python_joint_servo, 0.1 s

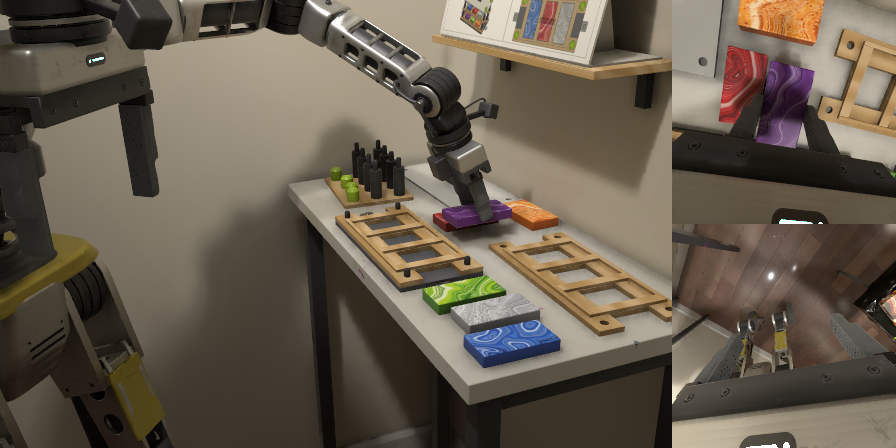R joints 115 56 -94 121 -69 97 -114, 348 -205 295, 0 0 -100, 0 -100 0, 110. L joints 93 67 -121 81 -105 51 -116, 492 500 52, 27 22 -94, 64 -76 0, 51. Torso joints 451. Base. Camera 701 -591 465, -36 86 -37, 93 37 -5
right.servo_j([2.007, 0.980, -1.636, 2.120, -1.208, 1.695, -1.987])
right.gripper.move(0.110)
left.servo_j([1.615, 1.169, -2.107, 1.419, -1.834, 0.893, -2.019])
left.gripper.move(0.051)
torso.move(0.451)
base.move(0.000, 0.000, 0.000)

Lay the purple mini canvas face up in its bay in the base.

left.servo_j([1.663, 1.326, -2.113, 1.645, -1.951, 0.958, -1.935])
left.gripper.move(0.042)
